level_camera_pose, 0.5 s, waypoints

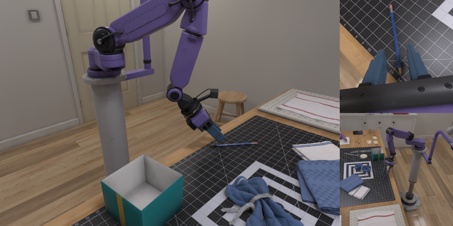R 160 380 659, 68 73 6, 8 0 -100, 38. Camera 434, -1 41 91, 100 1 0
R540595415568573506508500400038

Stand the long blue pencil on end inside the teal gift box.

R541601415568573505508500400023
